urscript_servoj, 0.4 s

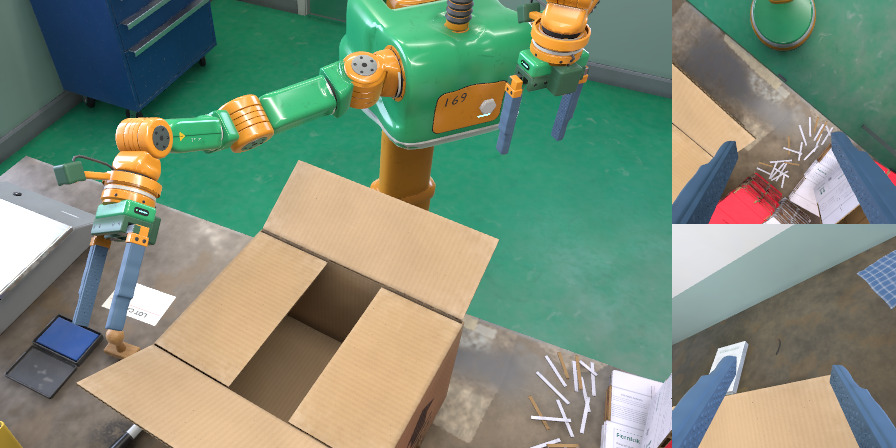R joints 71 79 -19 46 -117 63 21, 405 -645 1256, 75 -44 -49, -66 -52 -54, 80. L joints 147 -15 -127 37 -19 109 -134, 329 -24 1297, 0 0 -100, 0 100 0, 80. Torso joints 916. Camera 899 -520 1850, -66 23 -72, 34 94 -1
servoj([1.2321, 1.3742, -0.3240, 0.8029, -2.0420, 1.0986, 0.3729]) # right
rq_move(0) # right
servoj([2.5617, -0.2685, -2.2171, 0.6484, -0.3277, 1.9097, -2.3388]) # left
rq_move(0) # left
set_torso([0.916])

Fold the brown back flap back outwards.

halt
